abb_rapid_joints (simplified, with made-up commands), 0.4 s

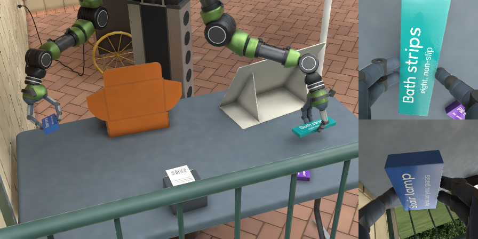R joints 5 -9 100 4 -51 -124, 512 -171 901, 26 56 -79, -69 68 25, 49, tips 0 -34 145, 12 32 146, -12 32 147. L joints 93 13 66 34 -53 121, 100 727 819, 0 0 -100, 66 76 0, 44, tips 0 31 145, 12 -31 147, -12 -31 146. Torso joints 758. Base. Camera 1626 885 1876, -75 -35 -57, -39 92 -5
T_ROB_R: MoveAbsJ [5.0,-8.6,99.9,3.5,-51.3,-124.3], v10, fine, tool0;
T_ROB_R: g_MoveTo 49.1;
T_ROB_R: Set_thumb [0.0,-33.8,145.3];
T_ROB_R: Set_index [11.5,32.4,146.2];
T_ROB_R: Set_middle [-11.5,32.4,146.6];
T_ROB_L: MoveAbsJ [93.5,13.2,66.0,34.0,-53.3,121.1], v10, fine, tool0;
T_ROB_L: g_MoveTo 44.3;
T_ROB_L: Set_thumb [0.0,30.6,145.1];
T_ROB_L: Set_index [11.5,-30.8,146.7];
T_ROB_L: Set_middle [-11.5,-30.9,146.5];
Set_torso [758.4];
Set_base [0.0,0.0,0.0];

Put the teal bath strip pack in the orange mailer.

T_ROB_R: MoveAbsJ [5.1,-8.5,99.9,3.7,-51.3,-124.5], v10, fine, tool0;
T_ROB_R: g_MoveTo 34.6;
T_ROB_R: Set_thumb [0.0,-20.9,142.9];
T_ROB_R: Set_index [11.5,20.9,143.5];
T_ROB_R: Set_middle [-11.5,21.9,144.7];
T_ROB_L: MoveAbsJ [88.2,7.0,77.1,33.7,-61.7,112.7], v150, fine, tool0;
T_ROB_L: g_MoveTo 29.6;
T_ROB_L: Set_thumb [0.0,18.2,142.3];
T_ROB_L: Set_index [11.5,-20.5,144.7];
T_ROB_L: Set_middle [-11.5,-20.8,144.5];
